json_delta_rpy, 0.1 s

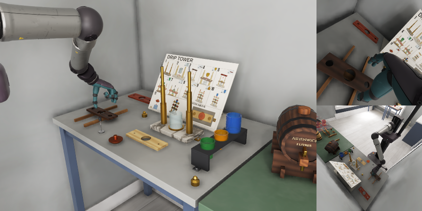R 601 330 81, 0 -1 -100, 100 8 0, 86, tips 15 -4 124, 24 97 125, 6 98 126, -10 41 66, -21 39 60. Base. Camera 26 -796 526, 58 73 -36, 77 -64 -4

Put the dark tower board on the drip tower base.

{"arm": {"position": {"x": -1.3, "y": 9.8, "z": -1.7}}}
